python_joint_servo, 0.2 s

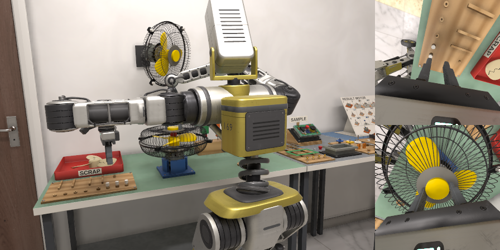R joints 121 -5 -112 77 -54 76 -66, 410 87 212, 1 0 -100, 66 75 1, 54. L joints 88 87 -90 118 89 -88 -59, 342 385 117, 1 0 -100, 100 0 1, 29. Torso joints 379. Base. Camera -711 476 407, 91 -37 -16, -38 -92 -4
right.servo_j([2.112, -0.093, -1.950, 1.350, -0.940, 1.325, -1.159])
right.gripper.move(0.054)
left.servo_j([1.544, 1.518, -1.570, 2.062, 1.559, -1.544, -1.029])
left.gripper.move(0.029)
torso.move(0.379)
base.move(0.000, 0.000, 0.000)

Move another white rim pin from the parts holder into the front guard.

right.servo_j([2.090, -0.104, -1.966, 1.347, -0.945, 1.315, -1.159])
right.gripper.move(0.044)
left.servo_j([1.464, 1.569, -1.620, 2.069, 1.495, -1.439, -1.010])
torso.move(0.378)
